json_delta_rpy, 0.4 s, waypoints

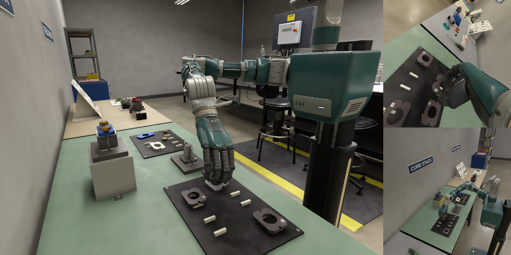R 507 55 112, 11 -1 -99, 9 100 0, 51, tips 16 13 124, 21 79 125, 4 79 125, -13 78 122, -28 75 109. Base. Camera 780 460 390, -43 -85 -31, -89 46 -3

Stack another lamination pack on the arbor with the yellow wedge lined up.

{"arm": {"position": {"x": -20.4, "y": -97.6, "z": 3.4}, "rotation": {"roll": 2.7, "pitch": 3.0, "yaw": -29.9}, "grip": 0.38, "thumb": {"thumb_x": -2.0, "thumb_y": 15.0, "thumb_z": -2.0}, "index": {"index_x": -0.1, "index_y": -6.7, "index_z": -0.6}, "middle": {"middle_x": 0.2, "middle_y": -6.6, "middle_z": -1.1}, "ring": {"ring_x": -0.3, "ring_y": -3.4, "ring_z": -0.9}, "little": {"little_x": 0.1, "little_y": -0.2, "little_z": 0.0}}, "base": {"forward": 0.0, "left": 0.1, "turn_left": 0.0}}
